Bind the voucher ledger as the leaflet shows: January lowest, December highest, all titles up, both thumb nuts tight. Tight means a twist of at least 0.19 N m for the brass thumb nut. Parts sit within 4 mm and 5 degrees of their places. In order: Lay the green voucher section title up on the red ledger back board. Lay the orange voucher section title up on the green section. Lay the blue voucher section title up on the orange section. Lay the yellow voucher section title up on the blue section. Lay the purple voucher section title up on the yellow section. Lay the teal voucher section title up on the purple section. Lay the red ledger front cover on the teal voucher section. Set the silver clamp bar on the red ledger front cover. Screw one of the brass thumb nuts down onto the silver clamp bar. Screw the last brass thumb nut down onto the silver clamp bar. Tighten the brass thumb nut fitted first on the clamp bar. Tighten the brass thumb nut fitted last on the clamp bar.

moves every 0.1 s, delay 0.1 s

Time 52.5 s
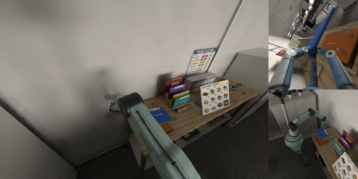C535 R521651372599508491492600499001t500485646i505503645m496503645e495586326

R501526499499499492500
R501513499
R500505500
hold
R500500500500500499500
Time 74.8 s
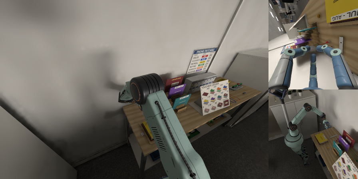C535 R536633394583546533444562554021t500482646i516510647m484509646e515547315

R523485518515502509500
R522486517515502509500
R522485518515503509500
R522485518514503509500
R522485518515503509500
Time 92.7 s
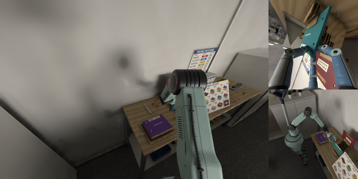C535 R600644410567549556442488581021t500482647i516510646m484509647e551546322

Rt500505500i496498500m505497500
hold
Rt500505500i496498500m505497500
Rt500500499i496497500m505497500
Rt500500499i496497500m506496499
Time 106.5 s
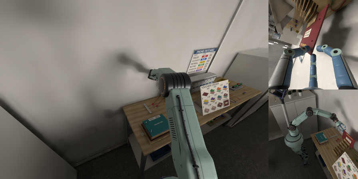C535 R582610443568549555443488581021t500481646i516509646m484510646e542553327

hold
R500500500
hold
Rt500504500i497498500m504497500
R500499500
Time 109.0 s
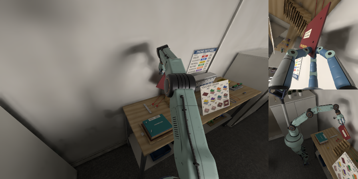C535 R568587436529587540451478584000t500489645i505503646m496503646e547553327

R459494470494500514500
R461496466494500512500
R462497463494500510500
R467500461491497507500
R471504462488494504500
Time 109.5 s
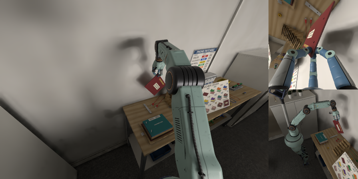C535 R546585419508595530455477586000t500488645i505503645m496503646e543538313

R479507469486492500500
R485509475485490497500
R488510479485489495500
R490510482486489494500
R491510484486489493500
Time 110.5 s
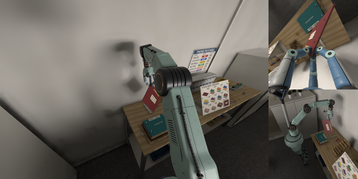C535 R532595394525596487427528562000t500488645i505503645m496503646e532544318

R492512487490490488500
R492513487490490488500
R492515487490490487500
R491516487491490487500
R490516486492491486500
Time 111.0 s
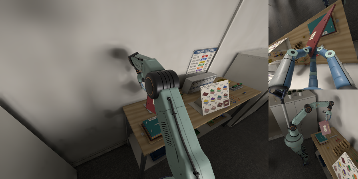C535 R528602387549584477426554540000t500488646i505503645m496503646e523548319

R489518486492491485500
R489521487493491486500
R490522487494491486500
R491524486494491484500
R491526487494492484500
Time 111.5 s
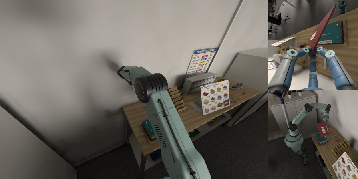C535 R523613379574564478439577519000t500488646i505503645m496503646e513552318

R491528488495492484500
R492530489495492484500
R493532489496492484500
R494534490496493483500
R495538493497494482500
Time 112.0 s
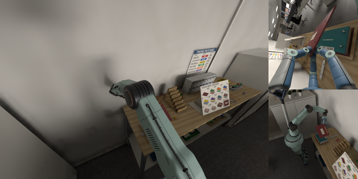C535 R520629373592537487463593504000t500488646i505503645m496503646e501564320

R496541495498495482500
R499546497498496483500
R500547498498498484500
R501538499499499488500
R501527499499499492500
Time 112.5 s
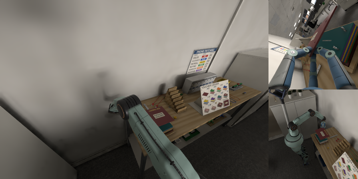C535 R518652372599506492494600498000t500488646i505503645m496503646e493591326

R501515499500499496500
R501506499500499498500
hold
R500500500
hold
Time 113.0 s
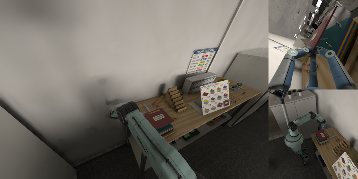C535 R519658372600501493499600498000t500488646i505503645m496503646e492596327

hold
R501505496500501499500
R503511493500502499500
R503513492500502499500
R503510493500502500500
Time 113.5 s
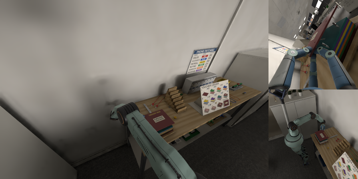C535 R520661369600500491500600498000t500488646i505503645m496503646e492599327

R502506495
hold
hold
hold
R500500500500500499500
R499501500
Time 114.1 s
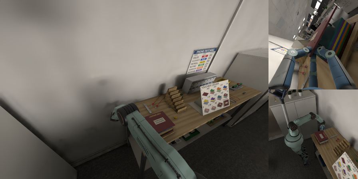C535 R520663368600501490499600498000t500488646i505503645m496503646e492599327

R499503501501500499500
R500504500
R501505500
R500505500
R500505500
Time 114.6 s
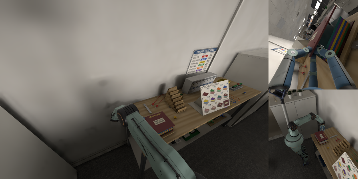C535 R520665368600500490499600499000t500488646i505503645m496503646e492602327

R500505500
R500504500
hold
hold
hold
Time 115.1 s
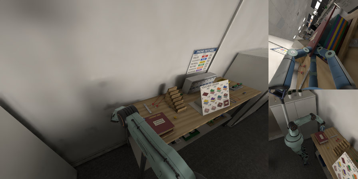C535 R520667368600501490499600499000t500488646i505503645m496503646e492603327

Rt500516491i481489485m521488484
R499500500500499500500t500499500i499500500m501500500
R498500500t500498500i502501500m498501500
R496500501500499501500t500497500i503502500m497502500
R491500503500498502500t500491499i510506499m488507499
R484499505500496504500t500479499i517510500m481511499
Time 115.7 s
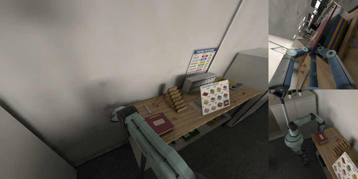C535 R519667369600502492498600499007t500484646i508505646m493505647e491603327

R479498506500494506500t500485500i518510500m479511499
R478495507500493507500t500494501i514508501m488507501
R483485505500492508500i507503501m495502501
R489473503499490510500i501501500
R493466501499489511500t500501500i499499500m501499500
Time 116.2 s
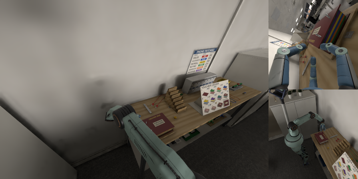C535 R509663372599514505486599498046t500469647i528516647m473515647e487590322

R494466500499490511500
R496472500499492509500
R498481500499495506500
R499490501
R499497501
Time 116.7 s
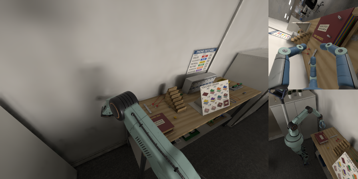C535 R506649373593530519471595493044t500470647i526515646m474515647e490570316

R499500500500500500500
hold
hold
Rt500493502i506504502m494504502
Rt500477505i521512505m479512505
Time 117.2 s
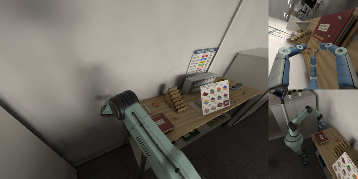C535 R506648372593530519471595493047t500469647i527516647m473515647e490570315

Rt500461503i535521503m465521503
Rt500456497i537522498m463522498
Rt500471495i526515495m474515495
Rt500486496
hold
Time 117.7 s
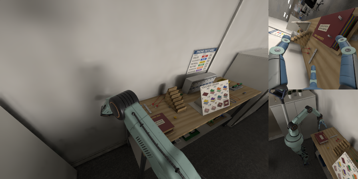C535 R506648372593530519471595493142t500419647i569540647m431540648e490570315

hold
hold
R504501506499499503500t500506500i495497500m504497500
R507502512499499507500t500513500i490494500m510494500
R511503517498498511500i490494500
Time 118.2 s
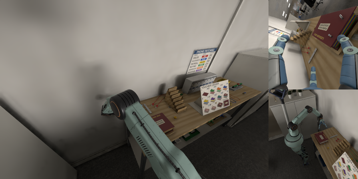C535 R508649375592535520466594492135t500425647i565538647m434538647e492568316

R513505520497498514500t500509499i491495499m509495499
R514505521496498515500t500506500i491495500m509495500
R514505521496497515500t500505500i490494500m509495500
R514506522497497515500t500505500i490494500m510495500
R515507522496497516500t500506500i490494500m509495500
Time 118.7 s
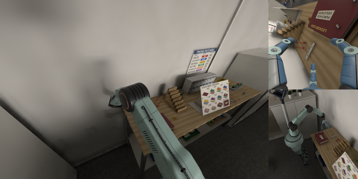C535 R515653387578559520443580484104t500437647i550529647m449530647e503560319

R514508521496497515500t500507500i490494500m509495500
R514509521496498515500t500508500i490494499m510494500
R513510520496498515500t500509500i490494495m510494497
R513512520496497516500t500509500i489494491m510494493
R513514519496497515500t500508500i489494488m510494489
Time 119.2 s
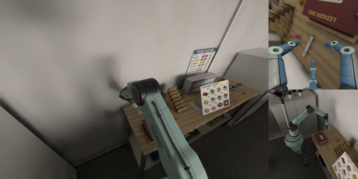C535 R522659398557581518424559475072t500449647i534519642m464521644e514558323

R512516518496497515500t500511495i492496491m510494489
R512517518495497515500t500512491i497498494m503498494
R512517517495498515500t500512489i498499498m503498496
R512518517495498515500t500512492i498499498m502499497
R511518517495497515500t500512497i489494494m512493493
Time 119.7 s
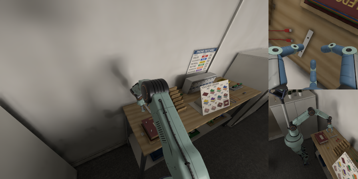C535 R527669408532594511412534466047t500467636i526515632m473515633e525563331

R511518517495497515500t500499500i499500500m501500500
R512518517495498514500t500498498i502501502
R511517516495498514500t500498497m495503503
R510516515495498513500t500503498i495497497m506496497
R508512511497498510500t500499500i501501500m499500500
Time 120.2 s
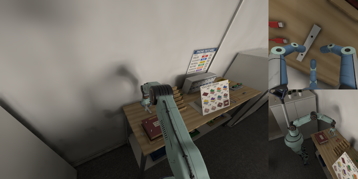C535 R533678417506600502408506460041t500470633i524514632m476514632e536577339

R505507507498498506500t500500499
R502503503499499503500t500499500i504502502
R501502501
hold
hold
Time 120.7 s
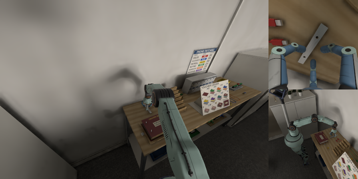C535 R534680419500600500409500459043t500470633i525515633m474515632e539581340

hold
R501507501500501501500
R503514502
R503516501
R501513501
R499508500
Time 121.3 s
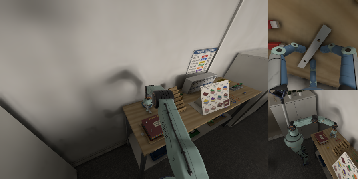C535 R535686419500600500409500460043t500470633i525515633m474515632e540586342

R499505499t500498501i499500500m501500500
Rt500501500i496498499m504498499
Rt500504499i492496497m508496497
Rt500506498i491495496m509495496
R499502499t500506499i492495497m508496497
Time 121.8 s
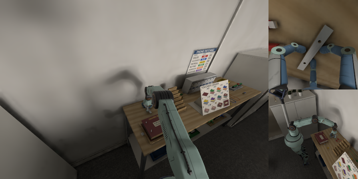C535 R535687419500600500409500460035t500472631i521512630m479512630e539586342

Rt500505500m505497499
R499500500i497498500
Rt500504500
Rt500505500i497497500m502497500
Rt500506499i497497499m503497499
R500499500i496496499
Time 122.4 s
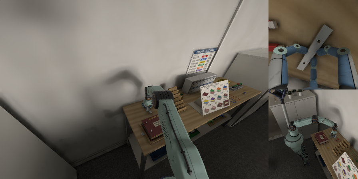C535 R535686419500600500409500460024t500476631i515510630m485510630e540586342

R500492499m503496498
R499483497
R498471490
R497463483
R496457478500500501500
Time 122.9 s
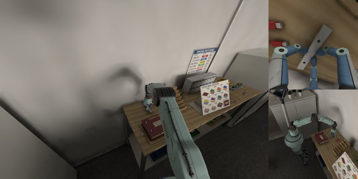C535 R534675415500600500409500460022t500476632i513510630m486510630e539573338

R496458475499500501500
R495461470499500501500
R494467464
R493478458499500501500
R492489453
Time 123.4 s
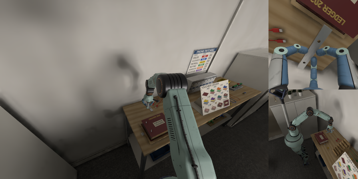C535 R531657397498600501409498460022t500476632i513510630m486510630e538549323

R492495451
R492498451498500501500
R492499451
R492500451
R492501452499500501500
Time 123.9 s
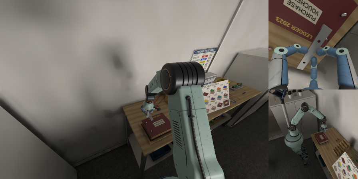C535 R527656369496600500409496460022t500476632i513510630m486510630e537534307

R493504454
R493508456
R493511460
R495510469499500501500
R497508479
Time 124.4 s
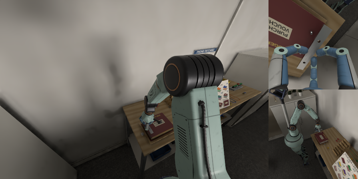C535 R523660347495600499409495460022t500476632i513510630m486510630e535528298

R499504488
R499502495
Rt500506497i499496498m501496499
hold
hold
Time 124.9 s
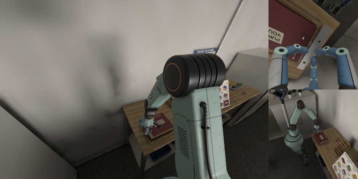C535 R522661344495600499409494460022t500476632i513510630m486510630e535527297

R505499507
R509499514499499501500
R511500518
R511501518499500501500
R508504511499500501500
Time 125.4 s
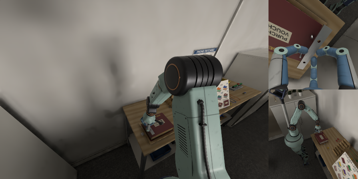C535 R527661351493600497409492459022t500476632i513510630m486510630e537530302

R504507505
R500506501
hold
hold
hold
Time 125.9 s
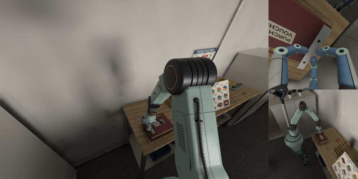C535 R528664352493600497409492459022t500476632i513510630m486510630e538531304

hold
R500501500
R500502500
R500503500
R500504500
R500505500
R500506500
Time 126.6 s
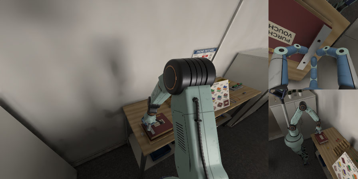C535 R528665352493600497409492459022t500476632i513510630m487510630e537532305

R500505500
R500505499
R500504500i500495499
R500504500
R500505500
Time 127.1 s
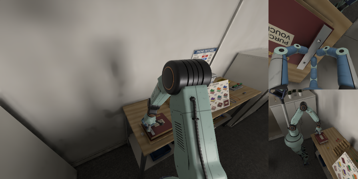C535 R528668352493600497409492459022t500476632i513510631m487510630e537533307

R500505500
R500505500
R500503500t500506498i498497498m502497499
hold
R500500500
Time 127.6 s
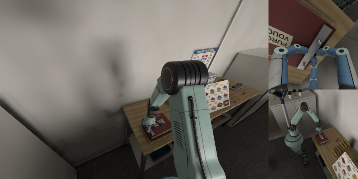C535 R528670352493600497409492459022t500476632i513510630m487510630e537534309

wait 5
Rt500503499i499498499m501498499
Rt500500499i499500500m501500500
Rt500498500i502501500m498501500
Rt500496500i504502500m496502500
R500500500t500494501i509504501m492504501
Rm492503502
Ri506501502
R500500500i504500501m496500501
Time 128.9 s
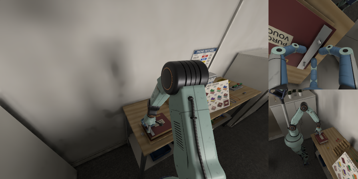C535 R528670352493600497409492459037t500471632i521514632m479514632e537534308

hold
Rt500499500
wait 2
Rt500500501
Rt500501500
hold
Rt500501500
R500500500
R500498500
R500493499
R501485498t500502500
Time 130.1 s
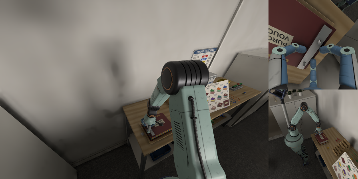C535 R528669352493600497409492459039t500471633i523514632m477513632e537533307

R504481491
R509481480
R512484472
R514486468
R513489470
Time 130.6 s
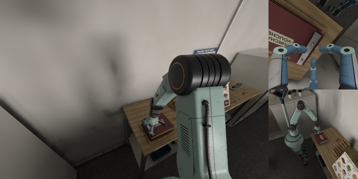C535 R532660342493600497409492459038t500473633i523514632m477513632e540525294

R510492477
R506495487
R502498494
hold
hold
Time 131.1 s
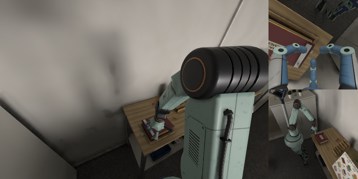C535 R536656333493600497409492459038t500473633i523514632m477513632e542522288

hold
hold
B500498500
B500494500
B500491500
B500489500
